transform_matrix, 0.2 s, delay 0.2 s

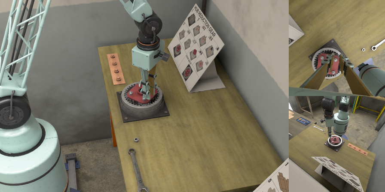R 132 -542 930, 1 -1 -100, -72 69 -1, 22. Camera -1043 -289 1938, 74 -15 -65, -21 -98 -1
matrix: -0.693 -0.721 0.011 0.132 -0.721 0.693 -0.007 -0.542 -0.003 -0.012 -1.000 0.930; gripper: 0.022

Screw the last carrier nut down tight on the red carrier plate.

matrix: -0.225 -0.974 0.001 0.065 -0.974 0.225 -0.004 -0.503 0.004 -0.002 -1.000 0.929
